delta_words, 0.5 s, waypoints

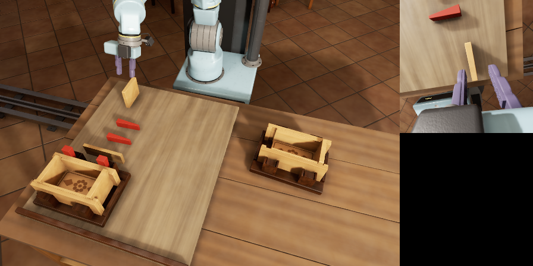R -219 562 693, -11 94 -33, -95 0 30, 34. Camera 689, 0 78 62, 100 0 0

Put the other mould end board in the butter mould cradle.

R left 6 down 57 near 12
